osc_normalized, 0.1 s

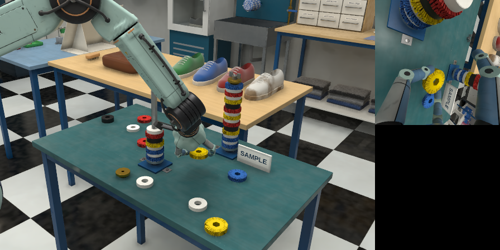R 535 -293 83, 55 37 -75, 83 -25 49, 89, tips 0 -16 147, 71 41 147, -51 30 147. Base. Camera -248 -930 612, 70 58 -41, 65 -76 2

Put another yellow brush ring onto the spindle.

[-0.036, 0.035, 0.141, 0.000, 0.000, 0.000, -0.03, 0.000, 0.000, 0.000, 0.000, 0.000, 0.000, 0.000, 0.000, 0.000, 0.000, 0.000, 0.000]
